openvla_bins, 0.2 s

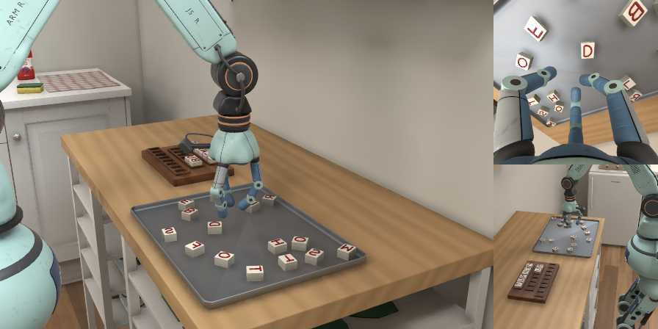R -24 74 1056, 0 94 34, 49 -29 82, 32, tips 0 -42 147, 13 8 147, -13 8 147. Base. Camera 1377, -1 -94 -33

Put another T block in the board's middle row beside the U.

140 140 94 128 185 148 57 128 128 128 128 128 128 128 128 128 128 128 128
